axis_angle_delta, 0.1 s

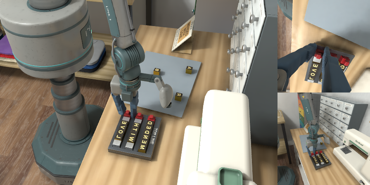R 384 -362 794, 1 0 -100, 99 -16 1, 23. Camera 489 -1059 1581, -8 71 -70, 100 9 -2

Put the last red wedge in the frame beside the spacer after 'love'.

position: 0.0 0.0 0.0; rotation: 0.64 0.75 0.15 0.1; gripper: 3.8
